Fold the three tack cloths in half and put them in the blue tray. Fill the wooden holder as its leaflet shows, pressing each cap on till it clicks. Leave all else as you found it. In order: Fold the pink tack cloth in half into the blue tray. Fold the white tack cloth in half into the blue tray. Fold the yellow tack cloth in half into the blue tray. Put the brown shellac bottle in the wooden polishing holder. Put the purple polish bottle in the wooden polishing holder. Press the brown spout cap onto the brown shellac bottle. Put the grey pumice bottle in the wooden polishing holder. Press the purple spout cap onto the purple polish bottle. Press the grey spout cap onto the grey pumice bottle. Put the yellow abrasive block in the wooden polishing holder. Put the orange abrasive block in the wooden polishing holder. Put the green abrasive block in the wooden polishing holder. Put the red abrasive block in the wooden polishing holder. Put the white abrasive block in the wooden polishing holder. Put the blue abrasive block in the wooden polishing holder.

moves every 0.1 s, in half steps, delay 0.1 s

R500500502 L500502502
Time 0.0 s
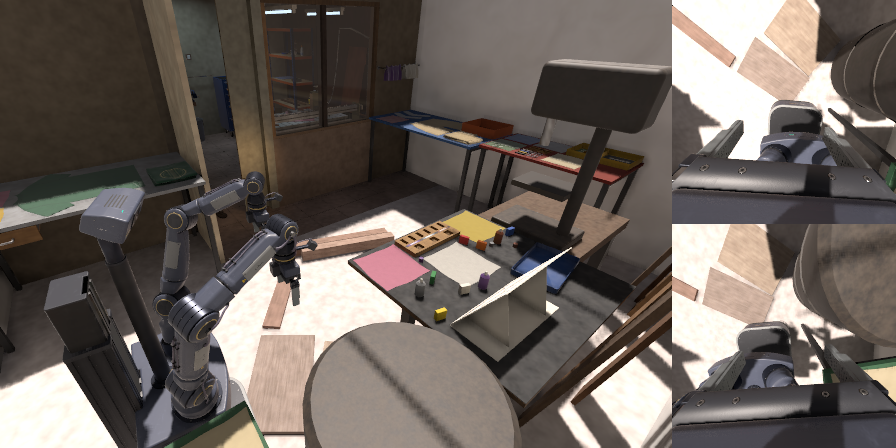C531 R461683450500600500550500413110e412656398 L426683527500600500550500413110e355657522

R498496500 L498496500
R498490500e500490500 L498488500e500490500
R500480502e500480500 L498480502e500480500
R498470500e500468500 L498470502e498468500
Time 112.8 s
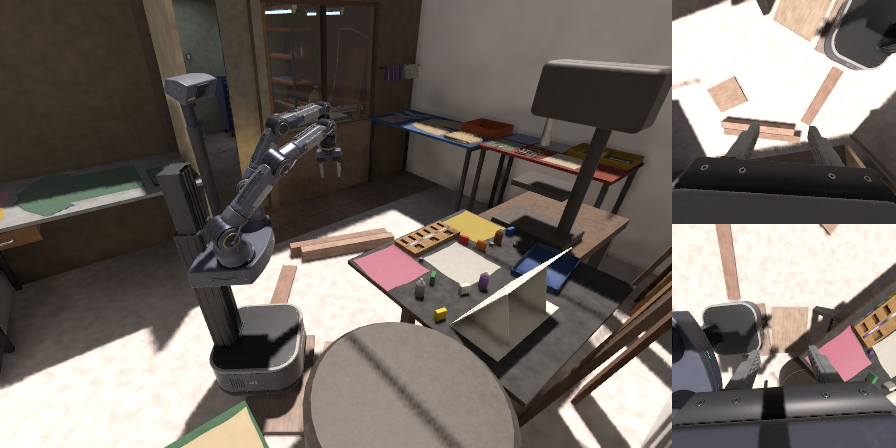C531 R493661621508600501600492499066e465629561 L486661719508600501405508471066e453619662

R534528538e411458476 L572580496e411486478
R534528538e411460478 L570580496e411486478
R532526536e411460478 L568578496507508516500e411486476
R530532536504500500500e413460477 L566584496e411488478
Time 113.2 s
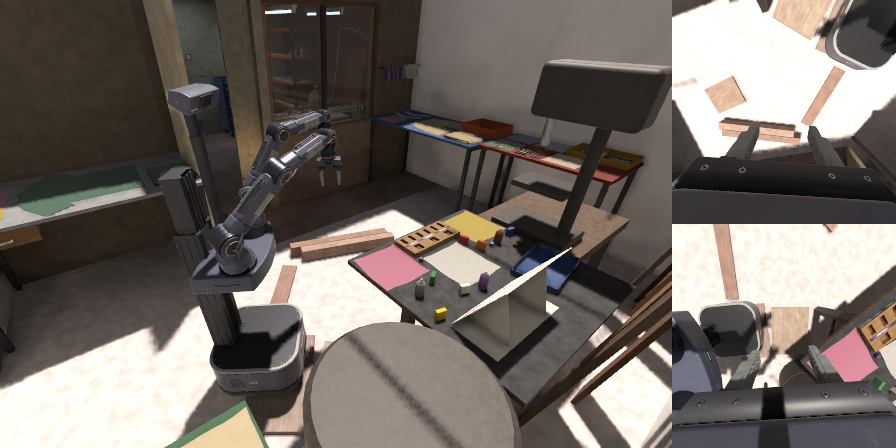C531 R493669621508600501600492499066e465636561 L486670719508600501405507471066e452626662

R528530534e413460477 L564584496507508518500e411488478
R526528534e413458477 L562582494e411486478
R526528532e411458474 L561582494e411488480
R524532532e413460475 L559586494505506518500e411488480
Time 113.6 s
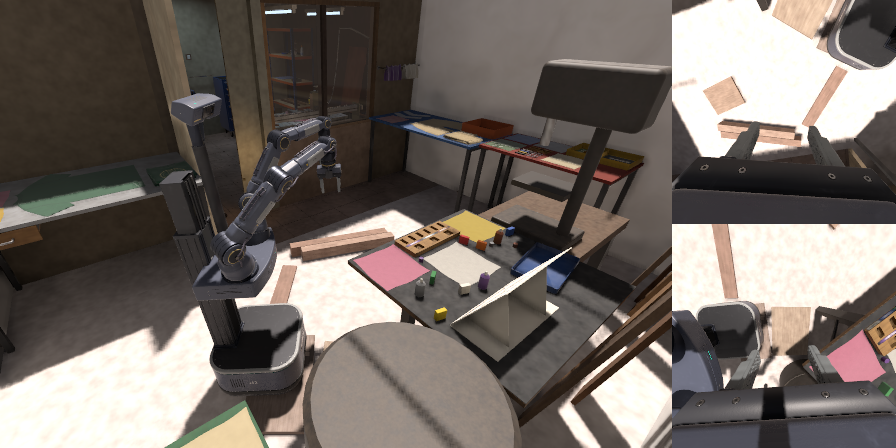C531 R493679621508600501600492499066e464647560 L486680719508600501404508471066e452636661

R524532530e413460475 L557586493e411490482
R522530529e413462477 L555586493e411490482
R520530527502502500500e413462477 L551586493503506520500e411490480
R518530527e413460477 L549588493e411488482
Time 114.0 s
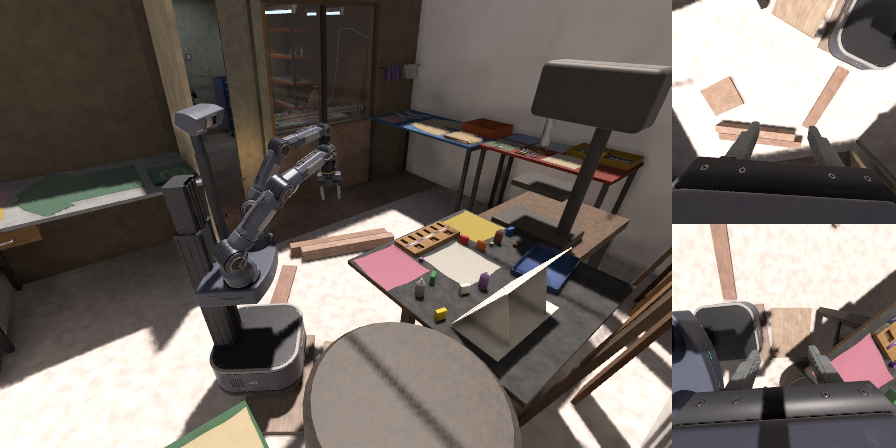C531 R493689621508600501600492499066e464656560 L486689719508600501405508471066e451645661

R518530525e413460475 L549586493e409486482
R518530525e414460473 L549584491e409488480
R517530523e413462475 L547584491e409490482
R515534521502500500500e414462473 L543590491501506518500e409492482
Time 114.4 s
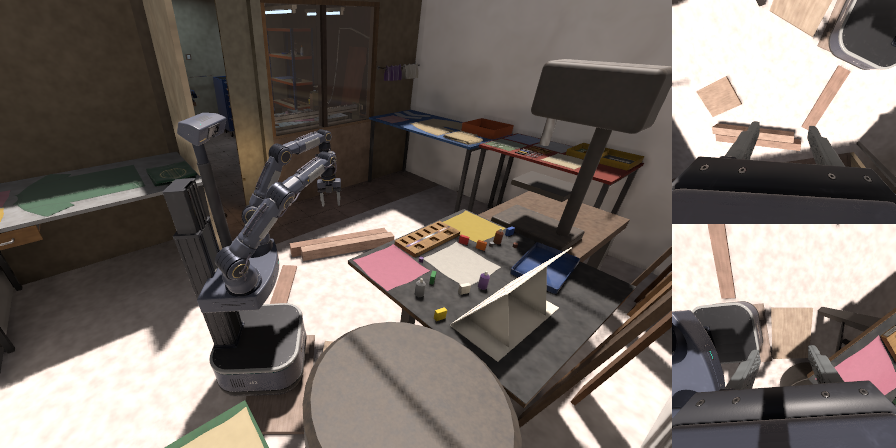C531 R493698621508600501600492499066e464664560 L486698719508600501405507471066e451654661

R513534521e414464473 L541590490e409492484
R511536521e414464473 L539592490e409492484
R509536519500502500500e414464473 L539592490e409492484
R509532517e413464475 L537588490e411492484
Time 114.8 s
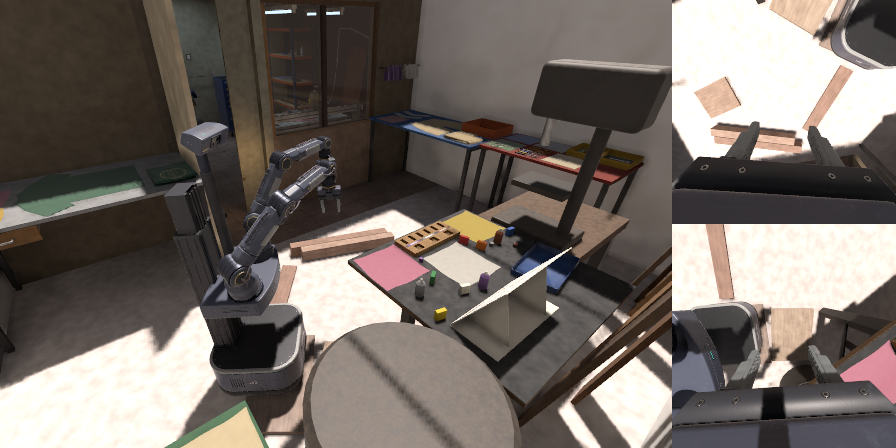C531 R493706621508600501600492499066e464671559 L486706719508600501404508471066e450661661

R509534517500500500500e414466473 L537588490499504518500e409494484
R507536514e416464473 L537586490e409494486
R505538514500500502500e416466471 L535586490e409494484
R503538512e416466473 L535584492e409494484
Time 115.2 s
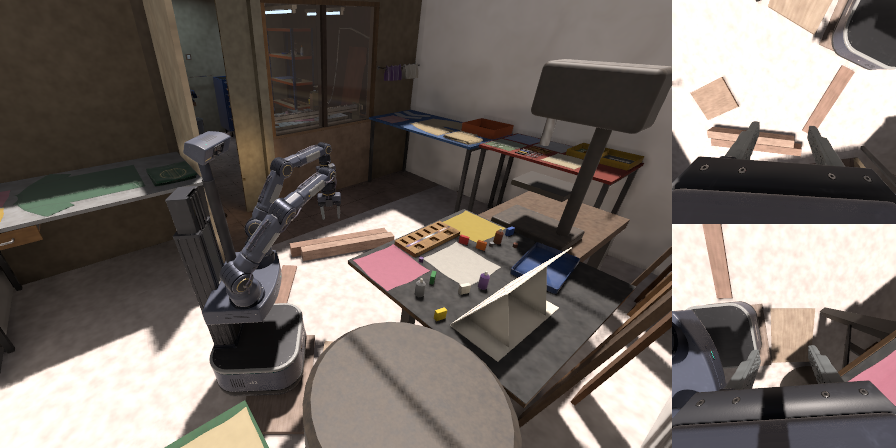C531 R493716621508600501600492499066e463682559 L486717719508600500405507471066e450672661

R503540514498498502500e415466475 L535582492501504516500e407492484
R503542514e417468475 L533580492e407492484
R505540514e417468475 L533578492e407492486
R505536512e417468475 L532576494501504514500e407492486
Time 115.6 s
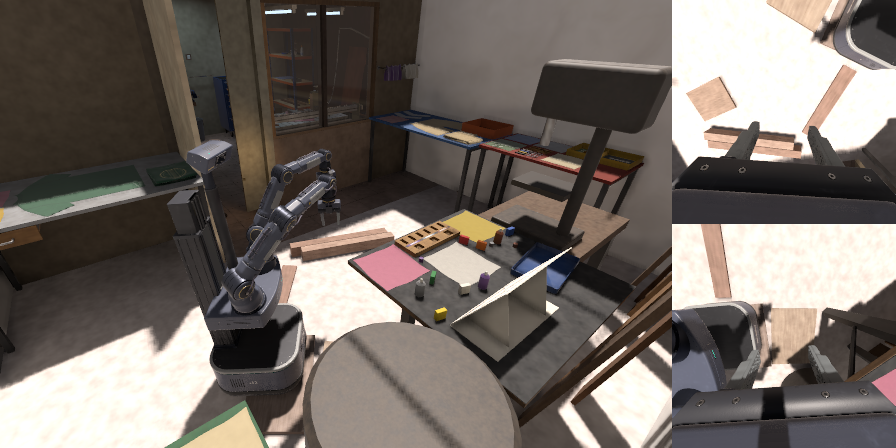C531 R492724621508600500600492500066e463688559 L486725719507600500405507471066e449678661

R505538512e417468475 L530574494e407492486
R503538512e419470475 L530574494e407494486
R503538514e419472475 L530574494e407496486
R503538512e419472475 L528572494499504512500e407494486
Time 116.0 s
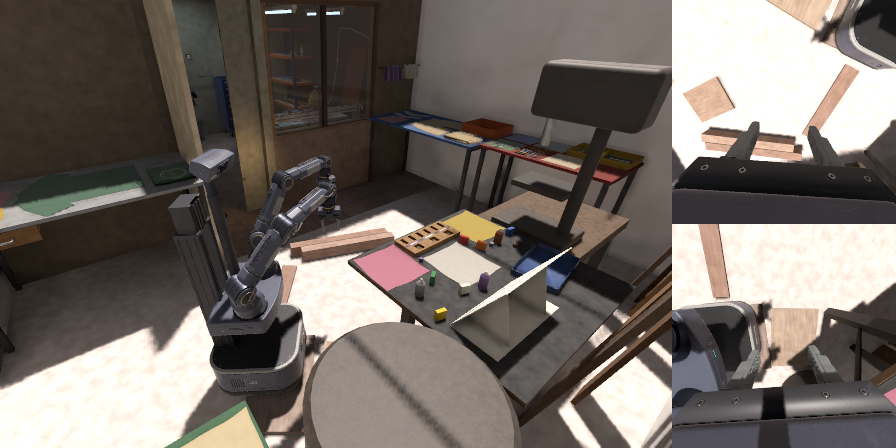C531 R492733621508600500600492500066e463697558 L486734719507600500405507471066e448687661

R503538512e421472477 L526568494e407496486
R505530512e421474479 L526560494e407496488
R505524512e421468479 L528554496e409490488
R503518510e421456477 L526546496e409478486
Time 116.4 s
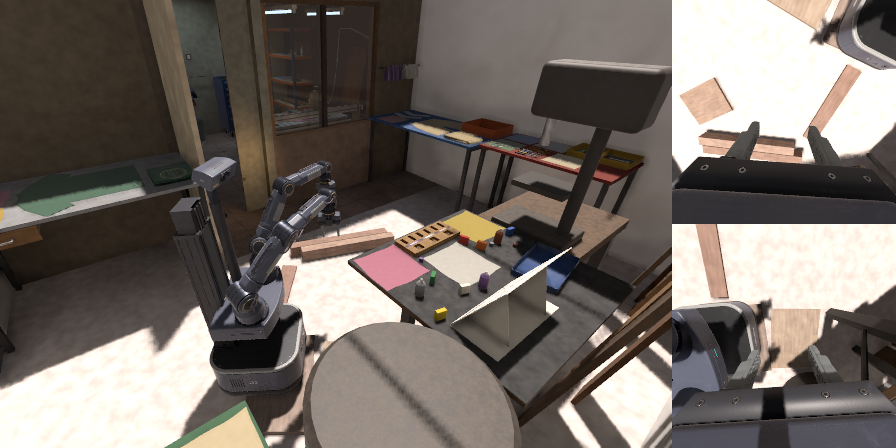C531 R492741621508600500600492500066e462705558 L486742719507600500404507471066e448696661

R503510510e423444477 L526538496e409466486
R503504512e423438477 L526532496e409458486
R505500512
hold
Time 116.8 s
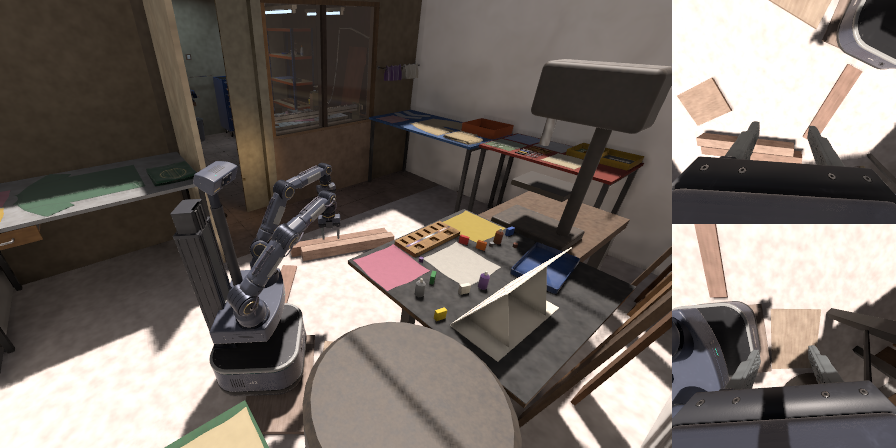C531 R492744621508600500600492500066e462709558 L486745719507600500404507471066e448700661

hold
hold
R503502512 L526528496
R503510512e423446477 L526536496e407466488
R503526510e423462477 L524550495e405482488
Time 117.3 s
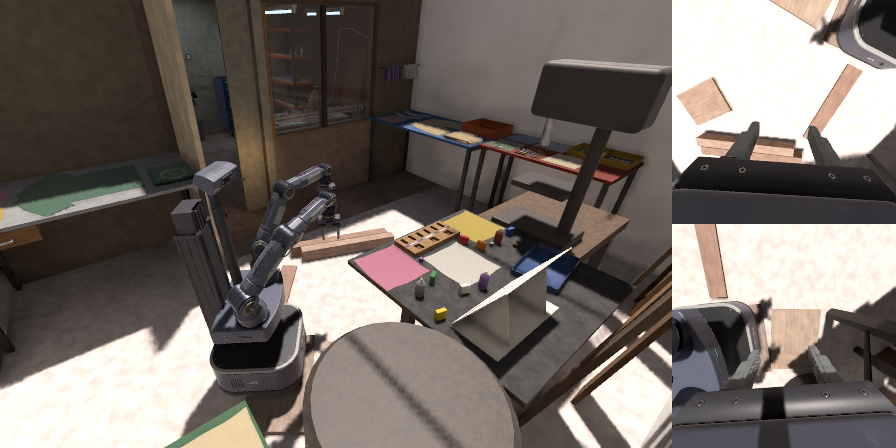C531 R492745621508600500600492500066e462709558 L486746719507600500404507471066e448700661

R503542510e423474477 L524566495501502510500e405494486
R503552510e424476473 L524574495e405496486
R503550510e425476475 L522572495e405496488
R503546508e425476475 L522566497e405496488
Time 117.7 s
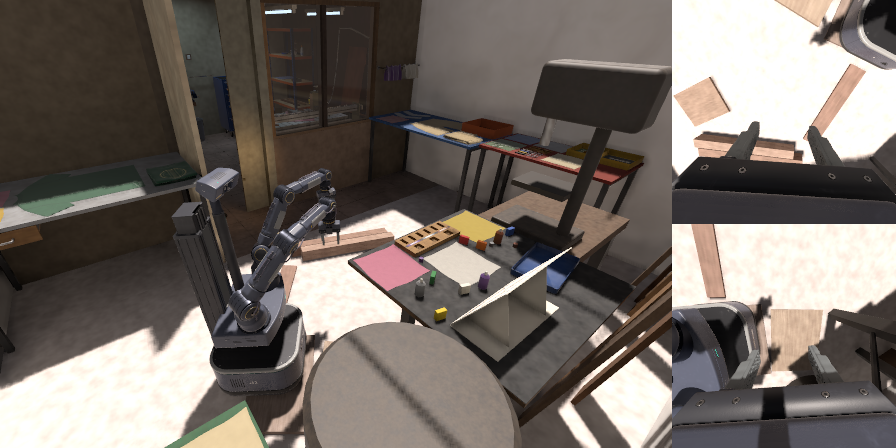C531 R492754621508600500600492500066e462716557 L486755719507600500405507471066e447706661

R503538508e425476477 L520560497502504508500e405496488
R503540508e425480479 L520560497e405498488
R503542510e427482479 L520560497e404500490
R503544508e427482479 L518558499e406500492
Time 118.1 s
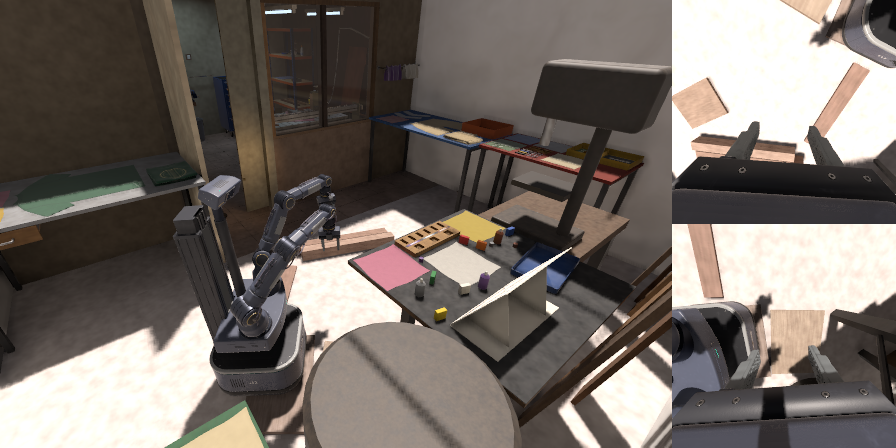C531 R492765621507600500600493500066e461726557 L486765719507600500404507472066e446717661

R503534508e427482481 L518548499e406500490
R502518508e427472483 L518532497e408488490
L518520497500500506500
hold
